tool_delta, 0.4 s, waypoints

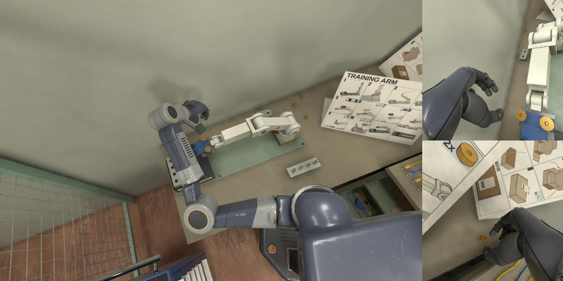R 988 997 420, 21 97 -11, 41 1 91, 13, tips 15 28 124, 15 66 125, 7 44 74, -10 40 66, -21 39 60. L -131 704 389, 0 100 0, -50 0 -87, 34, tips 15 -22 124, 24 -71 125, 6 -71 125, -10 -40 66, -21 -39 60. Base. Camera 1065, -12 91 40, 99 13 0

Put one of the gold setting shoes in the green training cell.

R489521524500497503501t500499500i500501500m500500500r500500500l501500500 L500500500500500499501t500500500m500500500r500500500l500500500 B500500500
